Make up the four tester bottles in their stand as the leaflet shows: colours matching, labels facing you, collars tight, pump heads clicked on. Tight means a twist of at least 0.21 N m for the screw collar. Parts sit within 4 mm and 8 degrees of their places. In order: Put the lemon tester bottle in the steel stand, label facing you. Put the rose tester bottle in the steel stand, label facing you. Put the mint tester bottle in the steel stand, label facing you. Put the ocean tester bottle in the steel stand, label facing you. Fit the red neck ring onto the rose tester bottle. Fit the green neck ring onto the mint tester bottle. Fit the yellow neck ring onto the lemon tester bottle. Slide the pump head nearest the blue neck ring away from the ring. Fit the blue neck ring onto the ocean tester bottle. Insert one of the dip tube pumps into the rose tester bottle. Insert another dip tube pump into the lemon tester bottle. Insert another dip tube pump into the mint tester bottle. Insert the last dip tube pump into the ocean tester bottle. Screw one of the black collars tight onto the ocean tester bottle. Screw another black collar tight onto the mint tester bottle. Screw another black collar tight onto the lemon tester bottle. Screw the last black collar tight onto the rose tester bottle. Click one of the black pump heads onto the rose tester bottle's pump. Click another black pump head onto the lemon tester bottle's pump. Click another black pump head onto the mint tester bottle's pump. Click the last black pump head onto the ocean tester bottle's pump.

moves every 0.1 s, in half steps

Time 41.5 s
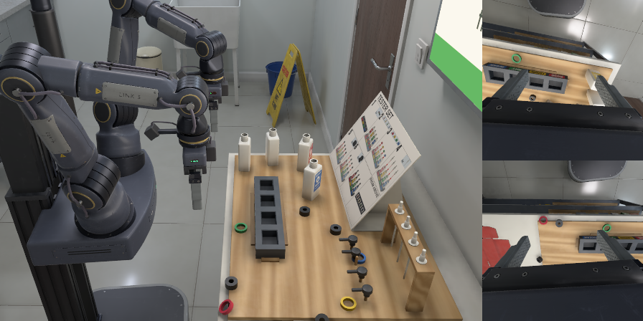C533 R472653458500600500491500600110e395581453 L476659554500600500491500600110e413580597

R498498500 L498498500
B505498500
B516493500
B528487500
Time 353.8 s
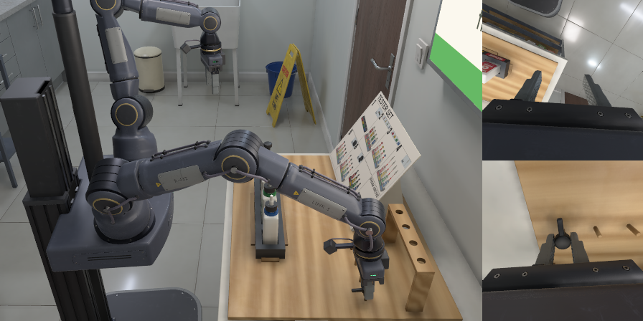C533 R574718443512599499499501600025e496629458 L471657612500600500468500595067e395583604

hold
hold
R498498500
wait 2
R498484500
R496466501
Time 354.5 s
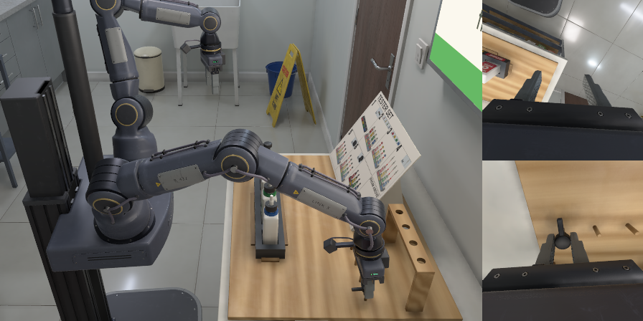C533 R574717443513599499499501600024e495629458 L471657612500600500468500595067e395583604

R489442506
R477428515500500502500
R458418534501500504500
R439424548499502506500
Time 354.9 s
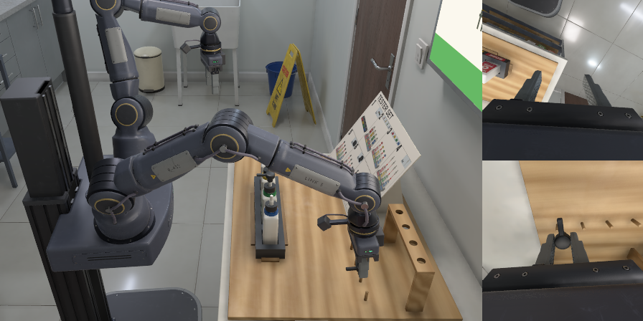C533 R568702448511599499499501600024e490617460 L471657612500600500468500595067e395583604

R426434557499502506500
R419442562501500506500
R414448566501500506500
R412454568499500506500e437434530
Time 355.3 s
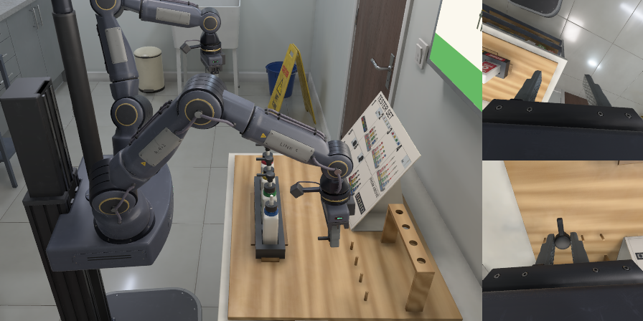C533 R551690461508600499500501600024e477600465 L471657612500600500468500595067e395583604

R414458568502500508500e438444528
R412458568502500508500e436450518
R414460566
R412460568499502506500
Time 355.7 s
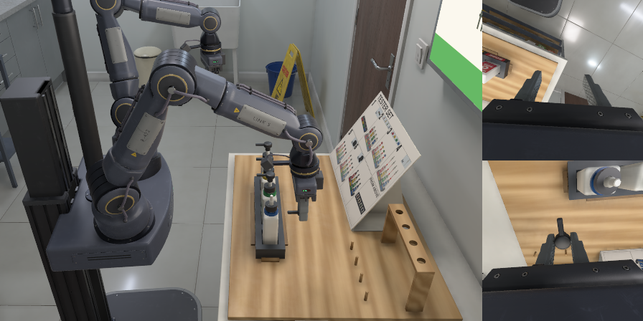C533 R533682475504600500500500600024e462588468 L471657612500600500468500595067e395583604

R412460568
R418462565501500506500
R439472548501500506500
R463486528
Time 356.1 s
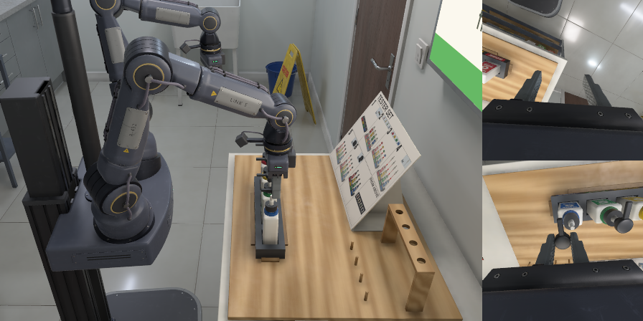C533 R518675487500600500501500600024e450582468 L471657612500600500468500595067e395583604

R484496512
hold
hold
R499502504502500498500
R498504511501502496500
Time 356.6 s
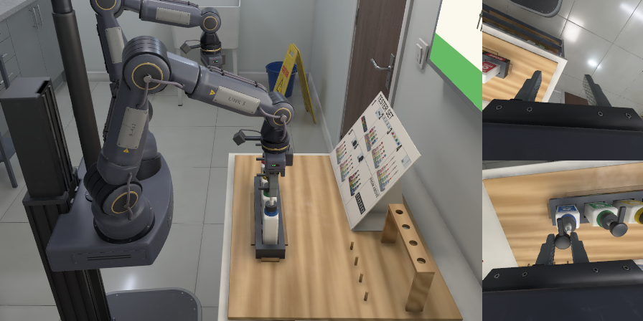C533 R517675488500600500501500600024e449582468 L471657612500600500468500595067e395583604

R497504513501504494500
R497504513501504494500
R497506507
R498508502
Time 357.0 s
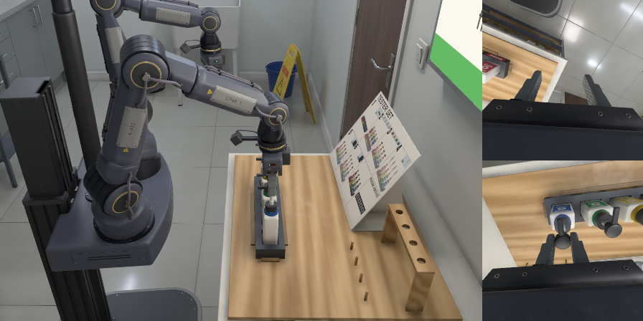C533 R517676490504600500503499600024e448582469 L471657612500600500468500595067e395583604

R498512498
R498512498
hold
hold
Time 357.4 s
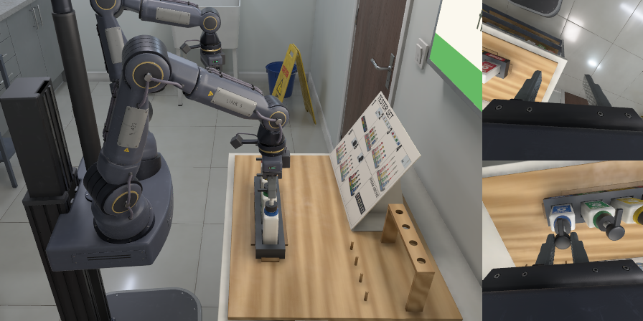C533 R517678490504600501503499600024e449582469 L471657612500600500468500595067e395583604

hold
R498508498
R498516498
R498520498
R498520498
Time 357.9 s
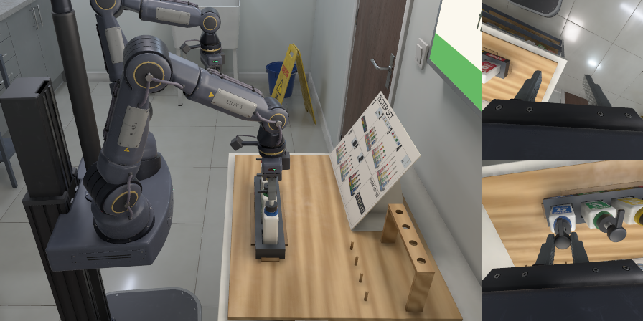C533 R517680490504600501503499600024e450582469 L471657612500600500468500595067e395583604

R498518498
hold
R498504498
R498500498
R498498498
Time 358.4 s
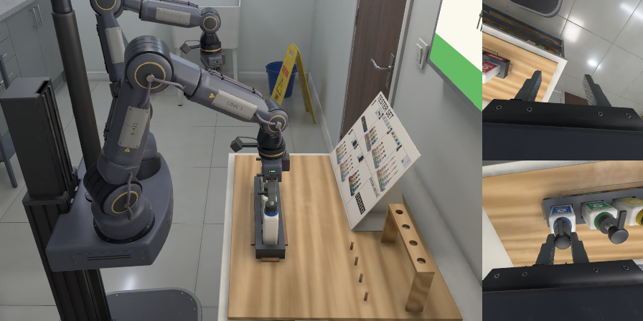C533 R517681490504600501503499600024e450582470 L471658612500600500468500595067e395583604

hold
hold
R498498498500500500512
hold
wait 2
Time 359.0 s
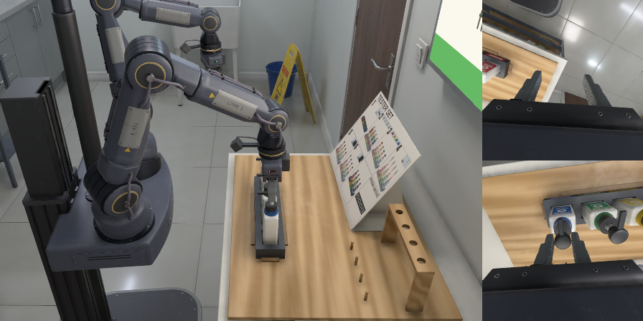C533 R517681490504600500503499600035e450582470 L471657612500600500468500595067e395583604

hold
hold
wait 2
R498478498
R497454497500500498540
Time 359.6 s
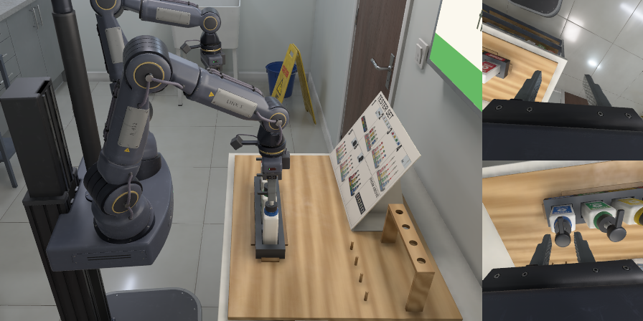C533 R517678490504600500503499600036e449582469 L471657612500600500468500595067e395583604

R489432488500500498540
R478422474500500500540
R466432454500500500540
R453448436500500500530
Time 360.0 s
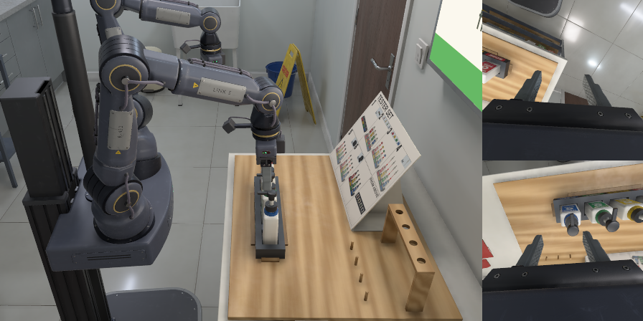C533 R512663483505600500503499600072e440580462 L471657612500600500468500595067e395583604

R445466428
R445476428
R457484442
R474490463
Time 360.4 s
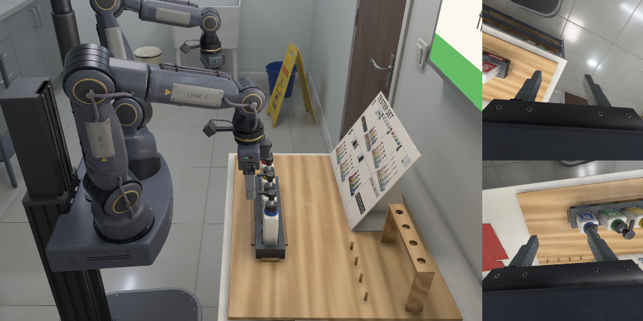C533 R502659470505600501503499600080e427580450 L471657612500600500468500595067e395583604

R486494483
hold
hold
hold
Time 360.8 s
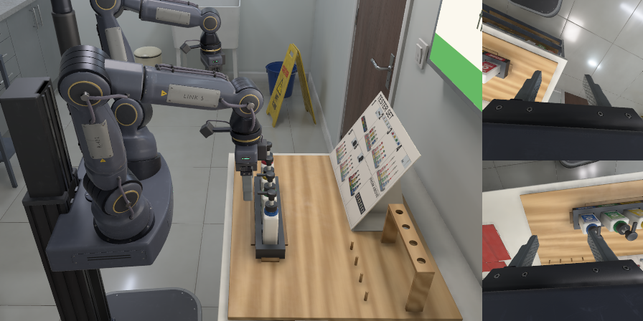C533 R501658469505600500503500600080e425580448 L471657612500600500468500595067e395583604

hold
hold
hold
hold
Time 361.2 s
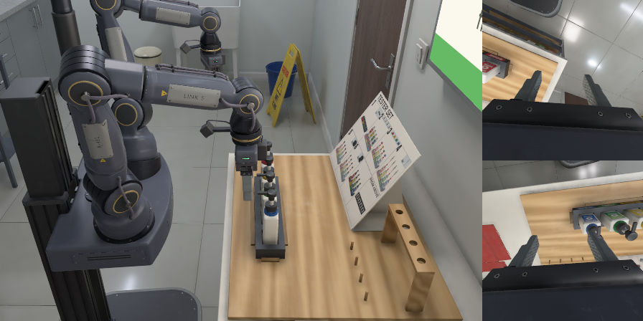C533 R501658469504600500503500600080e425580448 L471657612500600500468500595067e395583604

hold
hold
hold
hold
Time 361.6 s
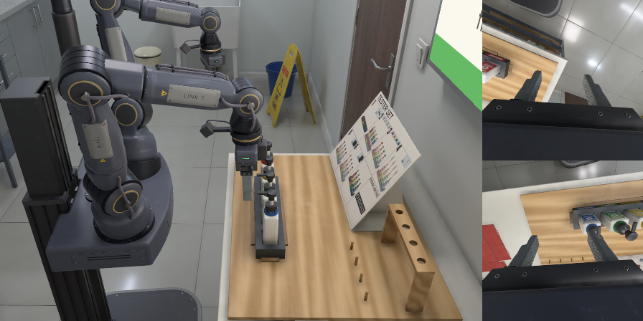C533 R501658469504600500503500600080e425580448 L471657612500600500468500595067e395583604

done
